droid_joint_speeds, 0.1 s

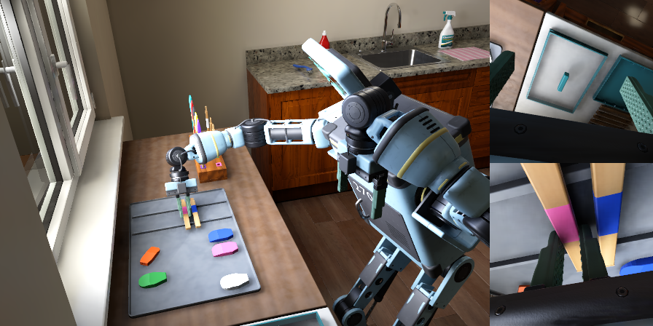R joints 101 54 -78 58 -70 79 100, 601 -414 22, 8 46 -88, -99 17 0, 17. L joints 156 49 -82 108 -50 115 -110, 353 238 385, 0 0 -100, 0 100 0, 110. Torso joints 414. Base. Camera 856 883 903, -32 -83 -47, -92 38 -6

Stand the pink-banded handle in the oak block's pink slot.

[0.02, 0.01, 0.00, 0.01, 0.00, 0.02, 0.02, 1.00, 0.00, 0.00, 0.00, 0.00, 0.00, 0.00, 0.00, 0.00, 0.000, 0.000, 0.000, 0.00]
